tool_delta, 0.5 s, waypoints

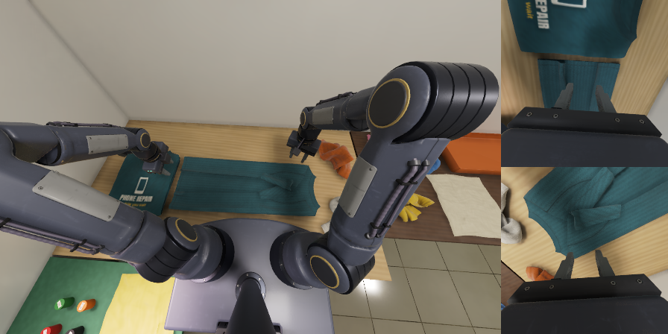R 198 602 389, 0 100 0, -88 0 48, 41. L -340 612 346, 1 99 14, 7 -14 99, 43. Base. Head 3 60. Camera 1544, 0 87 49, 100 0 0

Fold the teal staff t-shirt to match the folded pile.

R500500500 L487516503500499505500 B498499520 E501500
